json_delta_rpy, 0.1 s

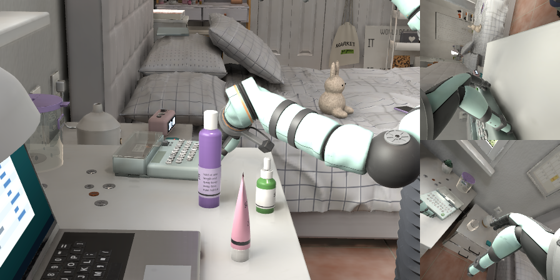R 544 3 1065, 0 0 -100, 100 0 0, 81, tips 13 -10 103, 18 89 104, 3 90 105. L 647 244 746, 51 -3 -86, 2 100 -3, 81, tips 14 8 104, 18 -86 105, 4 -86 105. Camera 424 1432 1166, 19 -94 -30, -98 -20 2

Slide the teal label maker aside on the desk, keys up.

{"left": {"position": {"x": 10.5, "y": -2.5, "z": -0.2}, "rotation": {"roll": 0.2, "pitch": 0.4, "yaw": -0.2}}}
